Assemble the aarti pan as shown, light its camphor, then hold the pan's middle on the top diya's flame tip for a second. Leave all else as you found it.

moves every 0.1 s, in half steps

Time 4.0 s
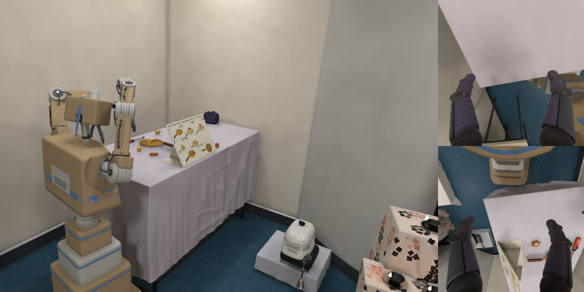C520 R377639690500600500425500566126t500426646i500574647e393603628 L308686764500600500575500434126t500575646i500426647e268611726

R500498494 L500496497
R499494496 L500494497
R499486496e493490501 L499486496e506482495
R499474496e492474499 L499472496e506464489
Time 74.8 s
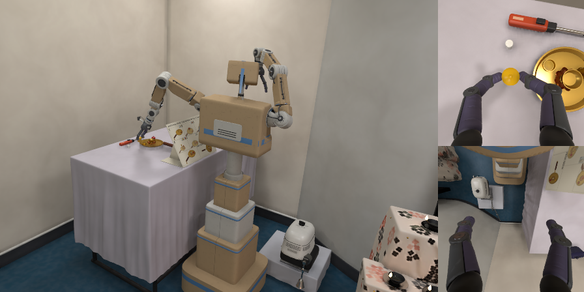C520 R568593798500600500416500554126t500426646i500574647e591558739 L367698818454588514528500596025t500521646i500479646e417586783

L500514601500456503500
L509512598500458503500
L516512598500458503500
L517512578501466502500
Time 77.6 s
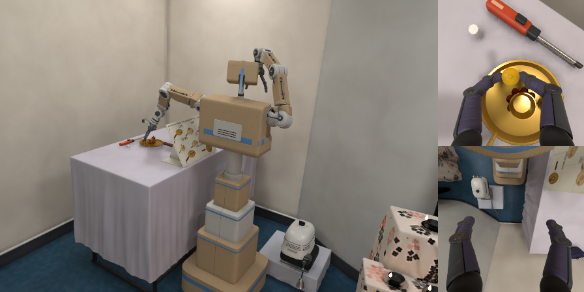C520 R568593799500600500416500554126t500426646i500574647e591557739 L370709844452588496490499599025t500521646i500479646e418607811

L503502497
L502504496
L500504497
L500506497
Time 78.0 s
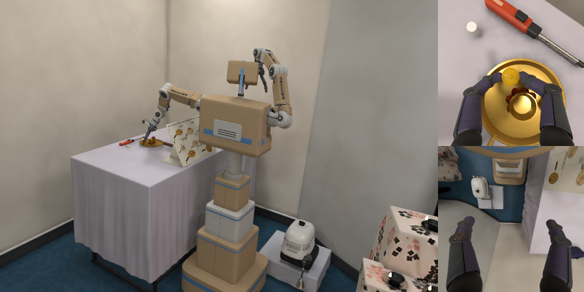C520 R568593799500600500416500554126t500426646i500574647e591557739 L370711844452588496490499599025t500521646i500479646e418608812

L500506497
L502504496
L502500496
hold
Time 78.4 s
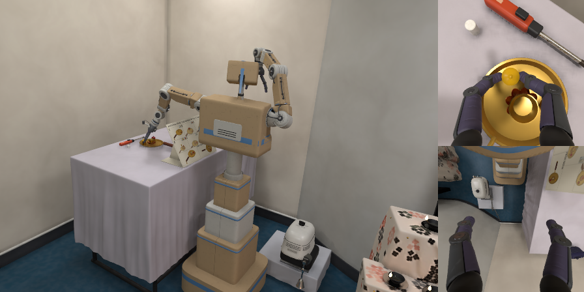C520 R568593799500600500416500554126t500426646i500574647e591557739 L370712844452588496490499599025t500521646i500479646e418609812

hold
Lt500495499i500508498
Lt500499500i500501500
Lt500502500i500498500
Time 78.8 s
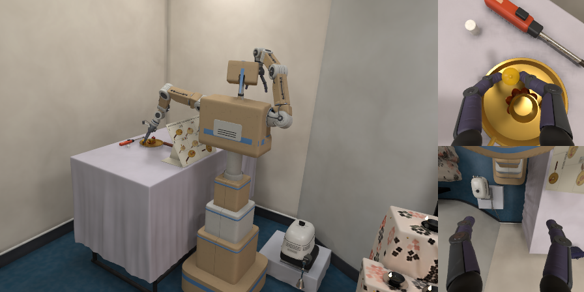C520 R568593799500600500416500554126t500426646i500574647e591557739 L370712844452588496490499599027t500522646i500478647e418609812

Lt500504500i500496500
hold
hold
Lt500502500
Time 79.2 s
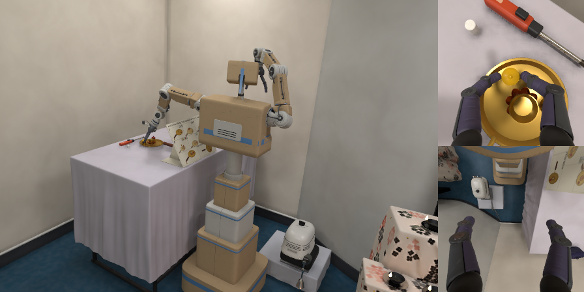C520 R568593799500600500416500554126t500426646i500574647e591557739 L370712844452588496490499599034t500525646i500474647e418609812

hold
hold
hold
L500488497
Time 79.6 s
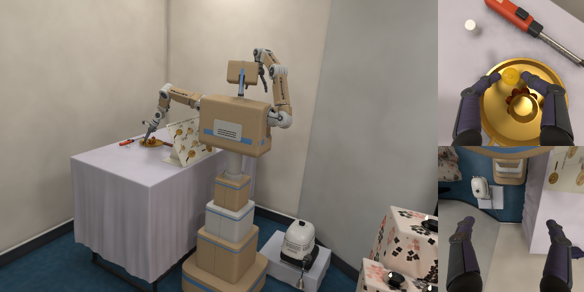C520 R568593799500600500416500554126t500426646i500574647e591557739 L370712844452588496490499599036t500527646i500474647e418609812

L500472497
L498454494
L490442488e494472478
L471452470500502500500
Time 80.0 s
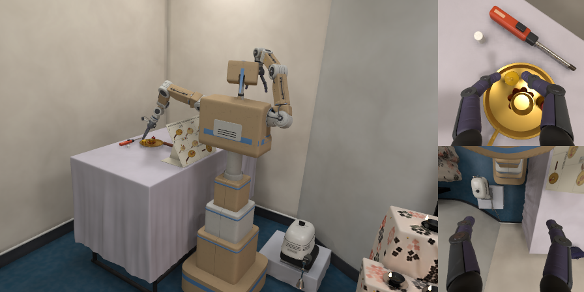C520 R568593799500600500416500554126t500426646i500574647e591557739 L368703842452587496490499599036t500527646i500474647e417604809

L444478448499504498500
L426498430497506500500
L419504422498506501500
L429504427
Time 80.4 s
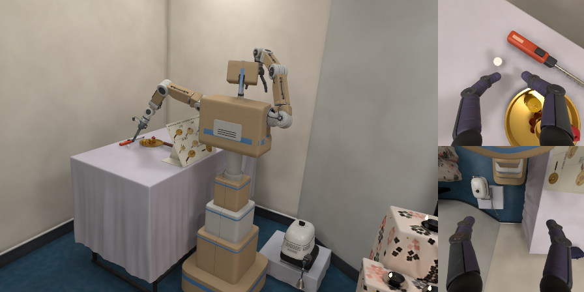C520 R568593799500600500416500554126t500426646i500574647e591557739 L355703830452587496493500600036t500527646i500474647e416601804

L442504436501504502500
L461504455
L482506476
L498508494
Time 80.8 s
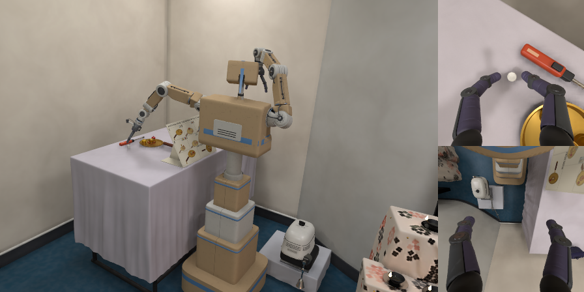C520 R568593798500600500416500554126t500426646i500574647e592557739 L346705821451587498495500600036t500527646i500474647e415603802

L502504499500500500500
L503502497
hold
L502498496
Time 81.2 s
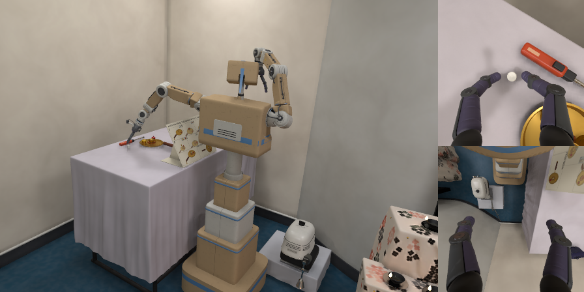C520 R568593799500600500416500554126t500426646i500574647e591557739 L346706821451587497495500600036t500527646i500474647e415604802

hold
hold
hold
L503508497
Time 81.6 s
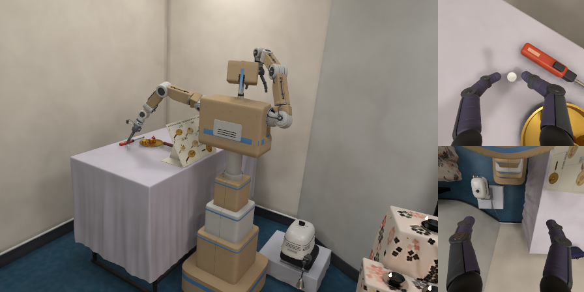C520 R568593799500600500416500554126t500426646i500574647e591557739 L346706821451587498495500600036t500527646i500474647e415604802

L504518499
L504526499
L503526497e497530505
L503524497
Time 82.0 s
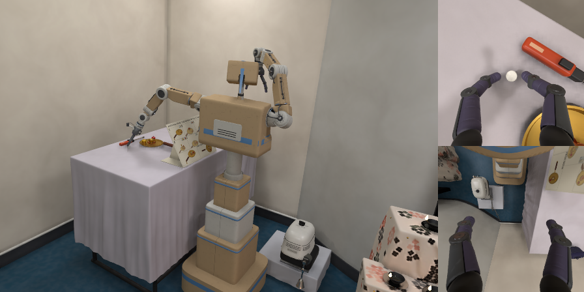C520 R568593799500600500416500554126t500426646i500574647e591557739 L346712822451587498495500600036t500527646i500474647e414608804

L503518497
hold
L502500499
hold
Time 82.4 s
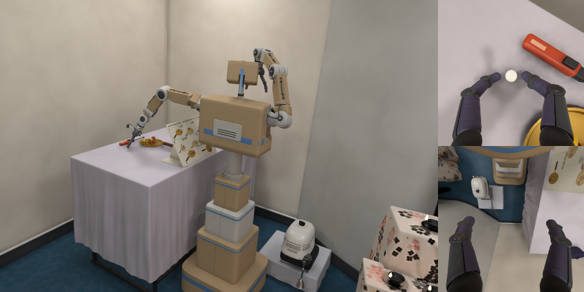C520 R568593799500600500416500554126t500426646i500574647e591557739 L346715822451587498495500600036t500527646i500474647e414611805

Lt500488500i500512500
L502496496
Li500508500
Lt500497499i500505498
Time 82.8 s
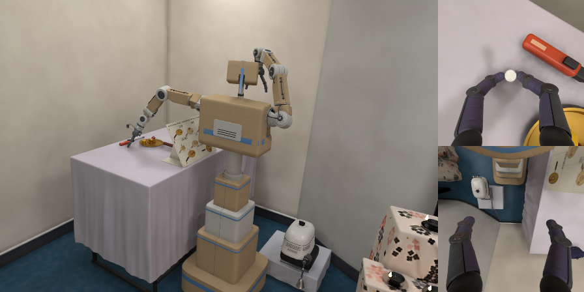C520 R568593799500600500416500554126t500426646i500574647e591557739 L346714822451587498495500600019t500517647i500482647e414611805

Lt500494497i500510496
hold
Lt500493497i500511496
Lt500493498
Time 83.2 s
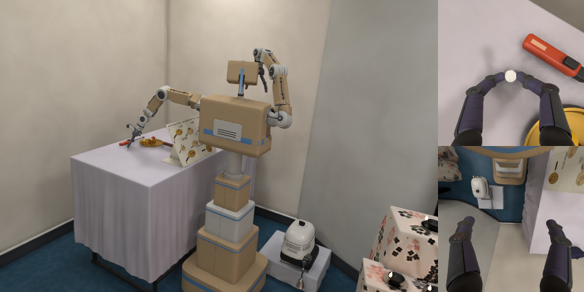C520 R568593799500600500416500554126t500426646i500574647e591557739 L346715822451587498495500600017t500517646i500483646e414611805

hold
hold
L502482496
L502466496
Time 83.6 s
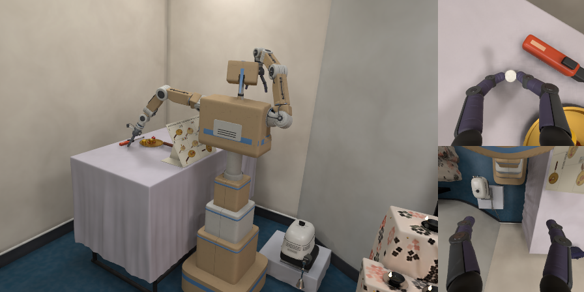C520 R568593799500600500416500554126t500426646i500574647e591557739 L346714821451587497495500600017t500517646i500483646e414610804

L500448497
L503434497
L506430500
L512436505
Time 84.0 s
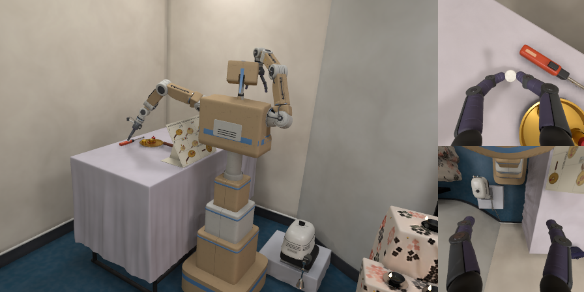C520 R568593798500600500416500554126t500426646i500574647e591557739 L347701822451587498495500600017t500517646i500483646e415600800

L531460521500504500500
L554482541500506500500
L572500552500506500500
L578506557502508499500
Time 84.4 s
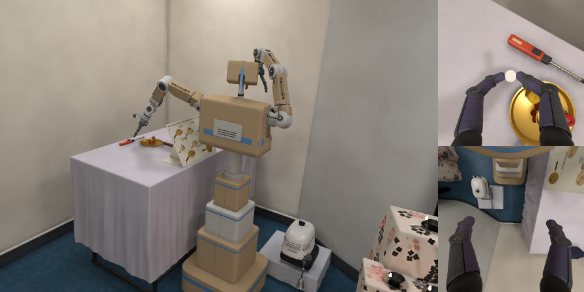C520 R568593799500600500416500554126t500426646i500574647e591558739 L359697831451587500499500600017t500517646i500483646e417594801

L584508560502508499500
L581508557500508500500e503516521
L580510558500508500500
L575508556500508500500
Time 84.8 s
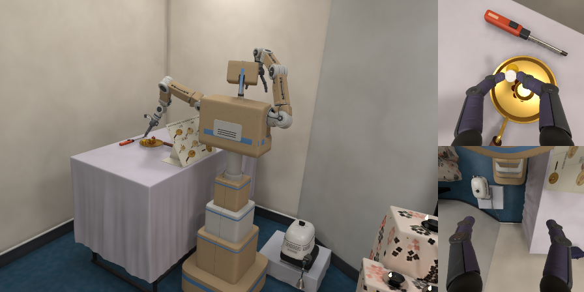C520 R568593799500600500416500554126t500426646i500574647e591558739 L376699844451587503506500600017t500517646i500483646e418596805

L561508543
L542508527500504500500
L522508513
L507508502
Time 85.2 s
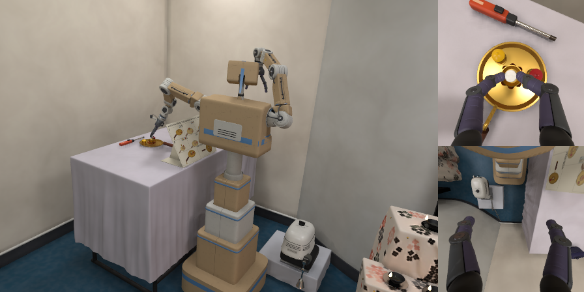C520 R568593799500600500416500554126t500426646i500574647e591558739 L383701850451587504508500600017t500517646i500483646e419600809

L500508497
L500504497
L502500496
L502498496
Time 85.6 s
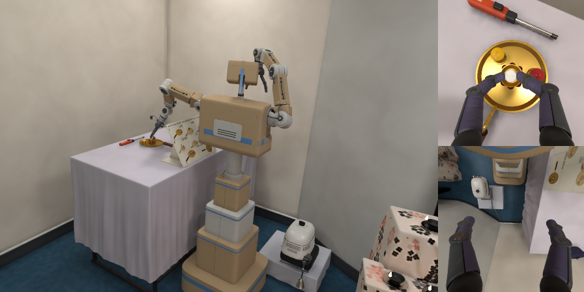C520 R568593799500600500416500554126t500426646i500574647e591558739 L384703850451587504508500600017t500517646i500483646e419601810

hold
hold
L500500497
L499504498
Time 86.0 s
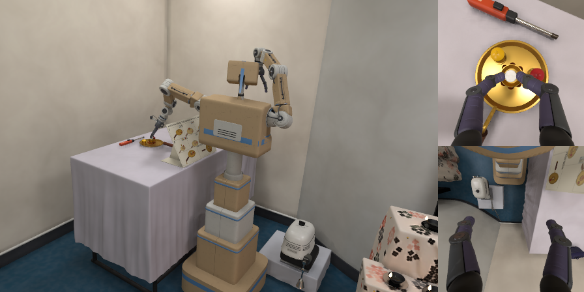C520 R568593799500600500416500554126t500426646i500574647e591558739 L384703850451587504508500600017t500517646i500483646e419601810

L499504498
L500504497
L502506496
L502508496
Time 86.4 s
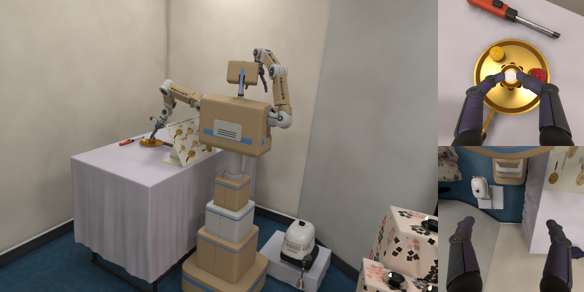C520 R568593799500600500416500554126t500426646i500574647e591558739 L383706850451587504508500600017t500517646i500483646e419602811

L500508497
L500508497
hold
hold
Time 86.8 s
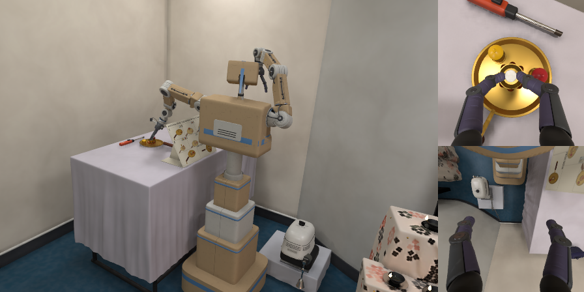C520 R568593799500600500416500554126t500426646i500574647e591558739 L383707850451587504508500600017t500517646i500483646e419604811

hold
Lt500497499i500505499
Lt500499500i500501500
Lt500502500i500498500
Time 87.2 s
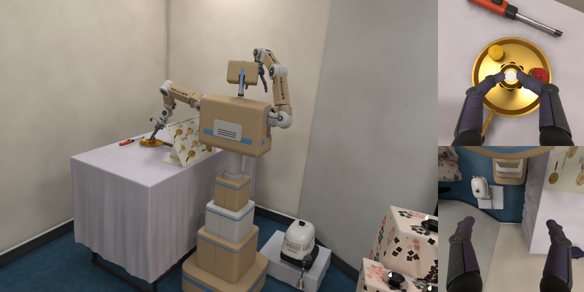C520 R568593799500600500416500554126t500426646i500574647e591558739 L383707850451587504508500600018t500517646i500482647e419604811

Lt500504500i500496500
hold
hold
Lt500504500i500496500
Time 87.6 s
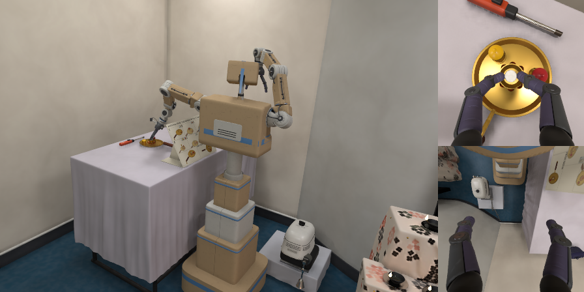C520 R568593799500600500416500554126t500426646i500574647e591558739 L383707850451587504508500600021t500519645i500481646e419604811

hold
Lt500504501i500495501
Lt500505501
L503488497t500505502
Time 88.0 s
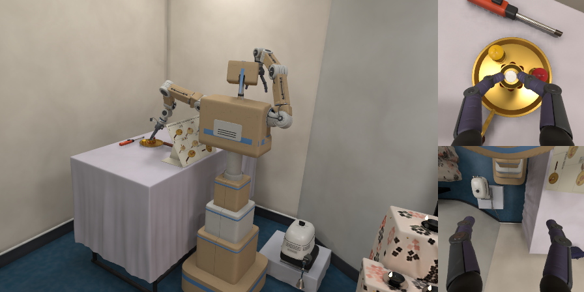C520 R568593799500600500416500554126t500426646i500574647e591558739 L383707850451587504508500600023t500520645i500480646e419604811

L503468497502498499500i500495502
L510454484500478494500t500513501i500489501
L525448462501446489500t500508500i500493500
L541452446502420485500t500504499
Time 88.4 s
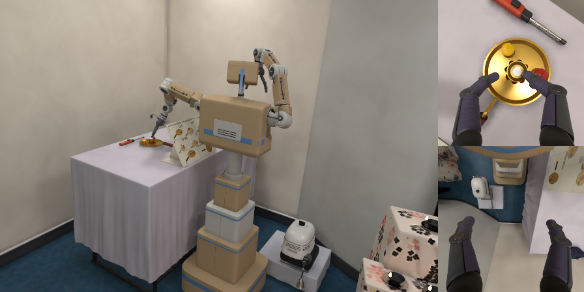C520 R568593799500600500416500554126t500426646i500574647e591558739 L386700846455589497491499600043t500531647i500471647e419600809

L550458438506404482500
L551466443508396482500e507480499
L550474451511394482500e508476501
L551480461514394485500e502478487
